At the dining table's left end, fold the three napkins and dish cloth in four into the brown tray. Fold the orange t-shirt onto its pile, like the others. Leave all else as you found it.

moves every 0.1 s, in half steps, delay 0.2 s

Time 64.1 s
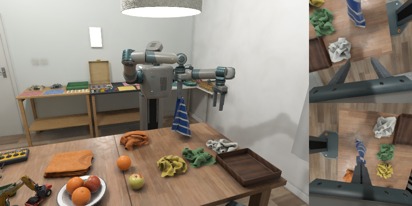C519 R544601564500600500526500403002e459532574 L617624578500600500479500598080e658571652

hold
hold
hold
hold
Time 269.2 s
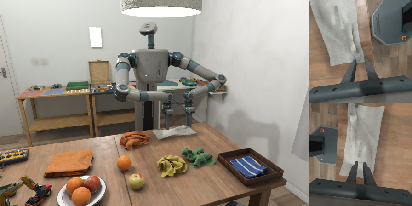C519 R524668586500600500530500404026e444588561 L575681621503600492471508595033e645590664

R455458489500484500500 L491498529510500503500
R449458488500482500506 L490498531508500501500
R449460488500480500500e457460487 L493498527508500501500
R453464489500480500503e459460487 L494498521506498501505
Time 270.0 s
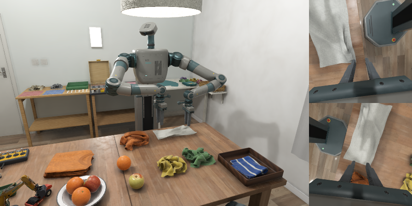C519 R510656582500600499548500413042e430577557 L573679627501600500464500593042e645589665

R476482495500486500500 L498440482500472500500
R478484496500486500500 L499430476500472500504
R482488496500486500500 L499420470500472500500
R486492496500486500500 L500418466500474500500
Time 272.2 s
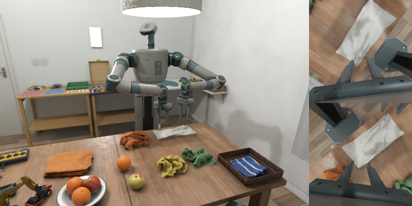C519 R519656576503600509590502456050e434573556 L562662615497599489410502543050e641593657

R543520509505462494500 L459510485491462505500
R543522511504460496500 L459512485494462503500
R545526515504458498500 L458516483494460501500e457544471
R546530517506458501500 L458520481496458500500
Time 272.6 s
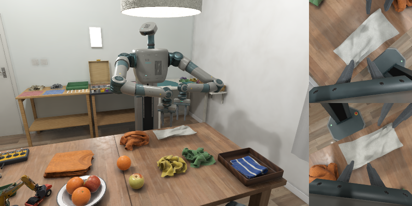C519 R528661577502599514598501481050e442575557 L554664612497599483402500518050e635600655

R548536518506458501500 L456524479496458500500
R552540518506458499500 L456530477496458500500
R554544520504458498500 L455532475496458500500
R556546520504458498500 L453536475496458500500
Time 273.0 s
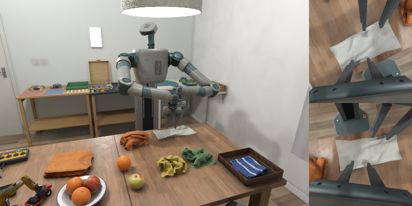C519 R537667580498598518600501508050e455579559 L546669608502598481400501492050e625609649

R554546522504460498500 L454536477496460500500
R539532514502472498500 L468526484498472500500
hold
hold
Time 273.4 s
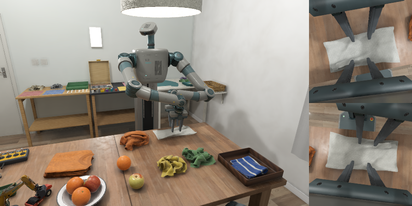C519 R545674583494598520596500528050e468584564 L540674604506598481404501472050e614618647

R500498502500500500500
R498498502
L498498502
L498500502
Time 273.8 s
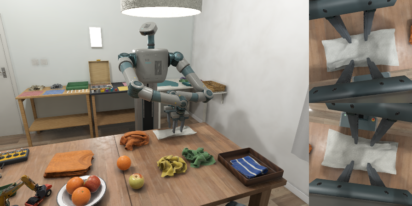C519 R546675583493598520596500529050e469584564 L539675604507598481404501470050e613619646

R498508500 L498508502
R498516500e504508504 L498518502498502500500
R498524500e505512507 L498524502
R498524500e505510507 L498526502
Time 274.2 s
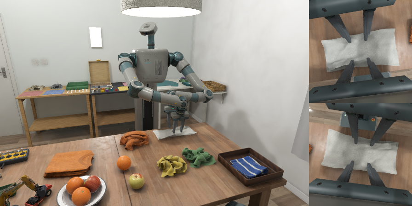C519 R546677583493598520596500529050e469585565 L539677604506598480404500471050e613619647

R500520502498502498497 L498522502
R500516502 L498516502
R498512502 L498512502
R496510502500500500500 L498508502
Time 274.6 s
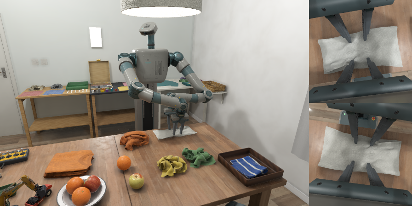C519 R546680583494598520596500529047e469586566 L539680604506598480404500471050e613621649

L500506502
hold
R498502500500500500503
R498502500500500500490 L500504502500500500490
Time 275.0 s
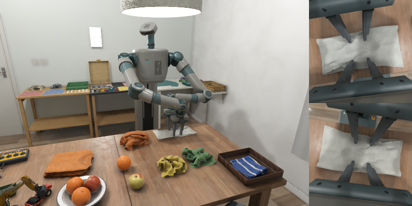C519 R546681583494598520596500529047e469587566 L539681604506598479404500471050e613621649

L500504502500500500490
L500504502500500500495
R498502502
hold
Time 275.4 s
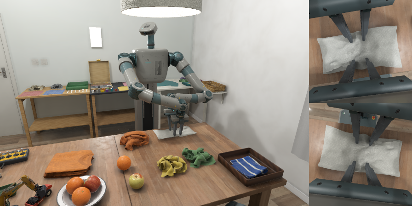C519 R546681583494598520596500529038e469587566 L539681604506598479404500471038e613621649

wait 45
R498502502500500500490 L498504502500500500490
R498502502500500500490 L498504502500500500490
R498502502500500500497 L498504500500500500497
hold
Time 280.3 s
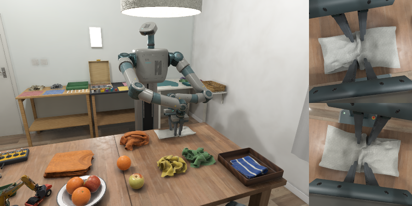C519 R546681583494598519596500529025e469587566 L539681604506598479404500471028e613621649

hold
L500504502
R498502502500500500490 L500504502500500500490
R498502502500500500490 L500504502500500500490
R498502502500500500497 L500504502500500500497
